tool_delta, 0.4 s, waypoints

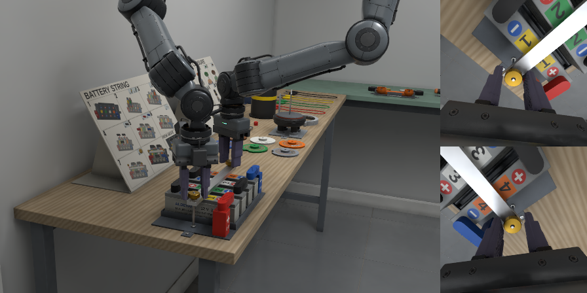R 41 425 1300, 0 100 0, -69 0 73, 36. L -45 426 1059, -1 100 0, 96 0 26, 36. Base. Camera 516, 1 29 96, 100 -3 0

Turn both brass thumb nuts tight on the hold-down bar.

R500499500500500391500 L500500499500499391500 B500500500
